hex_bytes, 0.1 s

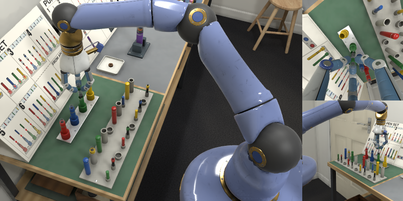R -183 671 631, 0 100 0, 21 0 -98, 11, tips 0 -13 147, 12 7 146, -12 7 147. Base. Camera 801, 6 75 66, 100 -7 0

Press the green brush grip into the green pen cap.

806809866800800800FFF800800800800800800800800800800800800
